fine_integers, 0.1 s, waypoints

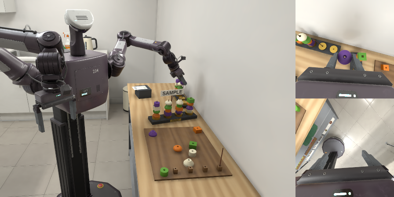R 331 -293 318, 0 0 -100, 0 -100 0, 110. L 289 663 226, 32 48 -82, 83 -56 0, 45. Base. Camera 994 -640 702, -57 73 -38, 78 62 3
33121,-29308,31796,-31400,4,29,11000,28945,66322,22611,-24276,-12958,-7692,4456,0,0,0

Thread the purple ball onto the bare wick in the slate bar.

33150,-29359,31791,-31396,2,17,11000,26826,68576,22165,-23780,-13639,-7515,3467,-23,33,3
